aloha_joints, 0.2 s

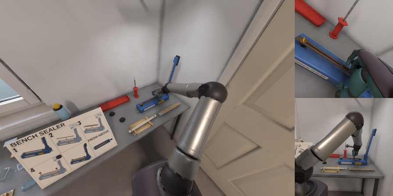R joints 50 50 42 84 -7 24 -39, 650 -150 833, 4 3 -100, 96 29 5, 30, tips 16 16 107, 16 78 107, 6 43 74, -10 40 66, -22 39 60. Torso joints 568. Base. Camera 22 128 1461, 71 -22 -67, -29 -96 0
[0.868, 0.868, 0.726, 1.469, -0.117, 0.420, -0.683, 0.31, 0.016, 0.016, 0.107, 0.016, 0.078, 0.107, 0.006, 0.043, 0.074, -0.010, 0.040, 0.066, -0.022, 0.039, 0.060, 0.568, 0.000, 0.000, 0.000]

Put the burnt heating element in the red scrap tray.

[0.753, 0.854, 0.669, 1.446, -0.125, 0.377, -0.606, 0.31, 0.015, 0.015, 0.107, 0.016, 0.078, 0.107, 0.006, 0.043, 0.073, -0.010, 0.040, 0.066, -0.021, 0.040, 0.059, 0.568, 0.000, 0.000, 0.000]
